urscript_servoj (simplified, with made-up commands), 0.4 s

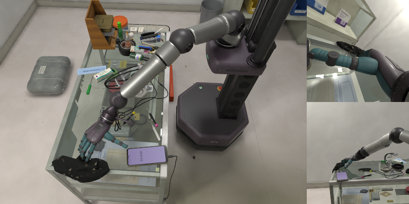R joints -42 80 -4 35 62 17 -66, 646 593 741, 19 29 -94, 52 78 35, 95, tips 119 -3 46, 21 107 124, 4 109 125, -12 102 122, -29 103 103. Torso joints 566. Camera 385 966 1631, 3 -58 -81, -100 -6 0
servoj([-0.7383, 1.3908, -0.0696, 0.6123, 1.0806, 0.2902, -1.1437])
rq_move(2)
set_thumb([0.119, -0.003, 0.046])
set_index([0.021, 0.107, 0.124])
set_middle([0.004, 0.109, 0.125])
set_ring([-0.012, 0.102, 0.122])
set_little([-0.029, 0.103, 0.103])
set_torso([0.566])

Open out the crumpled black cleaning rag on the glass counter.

servoj([-0.8419, 1.4620, -0.2899, 0.4898, 1.0082, 0.2867, -0.7957])
rq_move(6)
set_index([0.021, 0.106, 0.124])
set_middle([0.004, 0.106, 0.125])
set_little([-0.028, 0.104, 0.102])
